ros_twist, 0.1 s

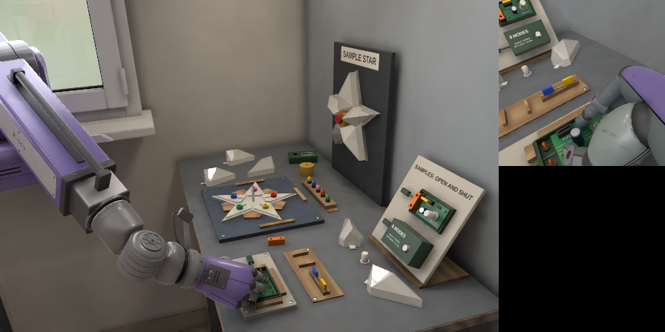R 404 -425 38, 66 39 -64, 50 -86 -1, 6, tips 15 29 122, 15 66 123, 6 35 84, -8 31 76, -18 32 69. Base. Camera 109 -1011 542, 42 82 -38, 88 -47 -6

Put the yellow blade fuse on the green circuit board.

twist: {linear: {x: 0.026, y: -0.010, z: 0.095}, angular: {x: -0.08, y: 0.18, z: 0.26}}
gripper: {position: 0.005}
thumb: {thumb_x: -0.002, thumb_y: 0.021, thumb_z: 0.000}
index: {index_x: 0.002, index_y: -0.021, index_z: -0.003}
middle: {middle_x: 0.000, middle_y: 0.000, middle_z: 0.000}
ring: {ring_x: 0.000, ring_y: 0.000, ring_z: 0.000}
little: {little_x: 0.000, little_y: 0.000, little_z: 0.000}
cmd_vel: {linear: {x: 0.000, y: 0.000}, angular: {z: 0.00}}
